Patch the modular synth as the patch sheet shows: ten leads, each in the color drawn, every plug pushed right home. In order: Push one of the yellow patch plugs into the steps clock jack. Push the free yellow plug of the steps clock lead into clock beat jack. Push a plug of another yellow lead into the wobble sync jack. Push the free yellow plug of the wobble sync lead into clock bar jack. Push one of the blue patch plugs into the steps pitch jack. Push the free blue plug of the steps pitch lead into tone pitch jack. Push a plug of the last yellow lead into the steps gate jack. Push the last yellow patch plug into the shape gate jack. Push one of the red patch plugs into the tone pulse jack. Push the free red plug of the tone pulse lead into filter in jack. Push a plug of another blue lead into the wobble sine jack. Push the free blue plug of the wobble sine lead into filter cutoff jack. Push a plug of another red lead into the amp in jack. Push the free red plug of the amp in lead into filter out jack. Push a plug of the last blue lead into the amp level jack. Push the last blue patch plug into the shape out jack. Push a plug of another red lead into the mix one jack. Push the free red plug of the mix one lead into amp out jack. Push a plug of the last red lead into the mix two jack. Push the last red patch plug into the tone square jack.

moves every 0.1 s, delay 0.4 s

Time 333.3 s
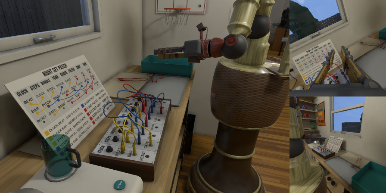C525 R514545457420520557560536572024e610452474

R473500564479523504500
R473499564479523504500
R473500564480522503500
R473499563480522503500
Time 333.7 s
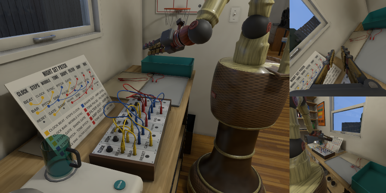C525 R501546485443539572577556531024e600449486

R473500563480522503500
R473499563479522504500
R474500563479522504500
R474499562480522504500
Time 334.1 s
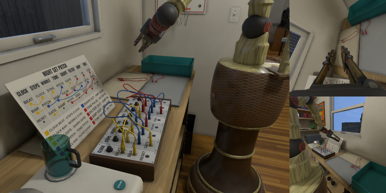C525 R490547511465558573578562488024e592447498

R474499561480522504500
R473500561480522504500
R473501561480521504500
R474508560480521503500
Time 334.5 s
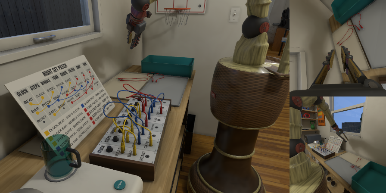C525 R479548532482575563567557452024e585447507

R476518555481521503500
R481537541481522504500
R486552525481521504500
R491562511483519504500
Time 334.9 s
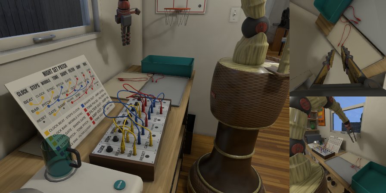C525 R465550560497592539541537417024e568454527

R494564502485517504500
R496564498489513503500
R497561499492508502500
R497551498496504501500
